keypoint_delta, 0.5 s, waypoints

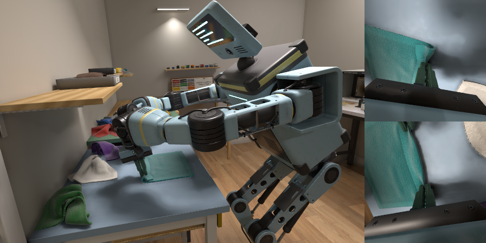R -202 381 874, 22 96 -18, -96 19 -18, 4. L -169 383 735, 17 98 14, -96 19 -20, 4. Base. Camera 1162, -1 25 97, 100 5 0

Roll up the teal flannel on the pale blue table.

R533486507448510491456500492 L529483505454499492446509490
